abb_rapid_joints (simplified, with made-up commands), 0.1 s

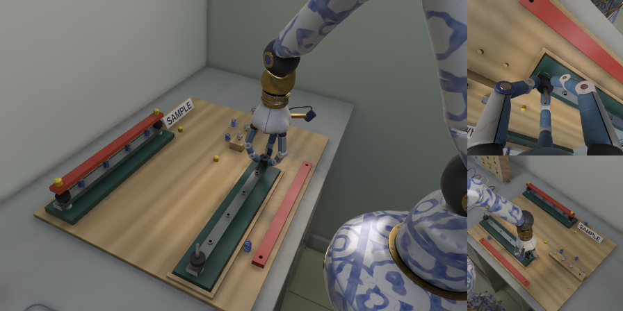R joints 10 25 -13 118 9 38 -123, 434 -145 70, 0 0 -100, -6 100 0, 22, tips 0 -18 146, 16 9 146, -17 11 146. Torso joints 543. Base. Camera 246 485 564, 32 -73 -61, -89 -44 6
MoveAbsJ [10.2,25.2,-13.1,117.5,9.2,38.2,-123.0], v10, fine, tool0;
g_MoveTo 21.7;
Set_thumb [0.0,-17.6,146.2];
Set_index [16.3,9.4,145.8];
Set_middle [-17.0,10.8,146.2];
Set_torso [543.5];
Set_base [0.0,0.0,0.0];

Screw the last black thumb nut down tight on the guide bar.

MoveAbsJ [3.7,25.8,-20.7,117.7,14.5,38.8,-98.5], v400, fine, tool0;
g_MoveTo 7.1;
Set_thumb [-1.0,-7.9,141.6];
Set_index [4.5,4.5,140.0];
Set_middle [-3.3,1.6,138.4];
